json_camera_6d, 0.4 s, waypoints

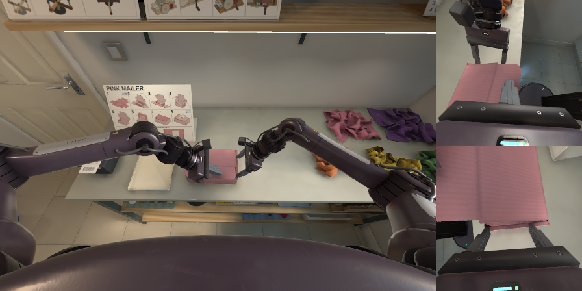R 94 88 702, -47 49 74, 8 -81 58, 84. L 0 97 584, 67 41 62, 4 81 -58, 0. Base. Head 0 54. Camera 1562, 0 -58 -81
{"right": {"position": [0.094, 0.088, 0.702], "rotation": [-0.881, -0.330, -0.339, 0.078, -0.808, 0.584], "gripper": 0.084}, "left": {"position": [0.000, 0.097, 0.584], "rotation": [0.743, -0.414, -0.527, 0.042, 0.814, -0.579], "gripper": 0.000}, "base": [0.000, 0.000, 0.000], "head": [0.000, 0.951]}

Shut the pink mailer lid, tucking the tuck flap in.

{"right": {"position": [0.095, 0.098, 0.713], "rotation": [-0.892, -0.321, -0.319, 0.085, -0.812, 0.577], "gripper": 0.084}, "left": {"position": [0.006, 0.153, 0.626], "rotation": [0.733, -0.490, -0.472, 0.169, 0.803, -0.572], "gripper": 0.000}, "base": [0.000, 0.000, 0.000], "head": [-0.001, 0.950]}
